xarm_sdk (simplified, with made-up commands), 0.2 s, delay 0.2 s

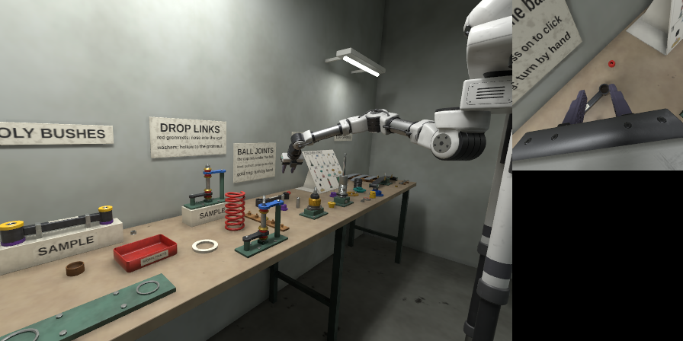R 958 -120 916, 52 -40 -76, -60 -80 1, 42. Base. Camera 192 983 1119, 67 -73 -15, -74 -68 2
arm.set_servo_cartesian([957.8, -119.7, 915.8, 179.6, -40.7, -36.9])
arm.set_gripper_position(321)
base.move(0.0, 0.0, 0.0)

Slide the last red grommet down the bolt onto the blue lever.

arm.set_servo_cartesian([1008.0, -207.6, 888.8, 179.9, -43.0, -27.0])
